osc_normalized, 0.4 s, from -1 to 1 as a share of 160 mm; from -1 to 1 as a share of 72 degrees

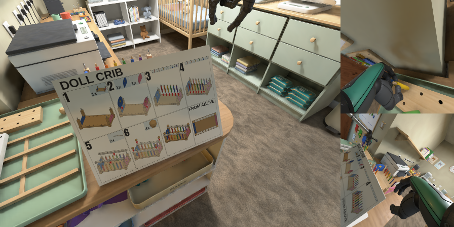R 656 -24 324, 8 29 -95, 26 92 30, 34, tips 15 22 124, 24 71 125, 6 71 125, -10 40 66, -21 39 60. L 387 833 91, 0 1 -100, -8 -100 -1, 2, tips 18 -34 106, 18 -58 108, 7 -44 66, -10 -41 58, -21 -41 53. Base. Head 11 34. Camera 170 18 456, 68 16 -71, 19 -98 -4

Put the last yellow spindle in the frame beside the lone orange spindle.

[0.000, 0.000, 0.000, 0.000, 0.000, 0.000, 0.30, 0.000, 0.000, 0.000, 0.000, 0.000, 0.000, 0.000, 0.000, 0.000, 0.000, 0.000, 0.000, 0.000, 0.000, 0.000, 0.000, -0.005, 0.252, 0.000, 0.000, 0.000, 1.00, 0.000, 0.000, 0.000, 0.000, 0.000, 0.000, 0.000, 0.000, -0.009, -0.006, -0.002, -0.003, -0.001, -0.003, -0.007, 0.000, 0.000, 0.000, 0.000, 0.000]
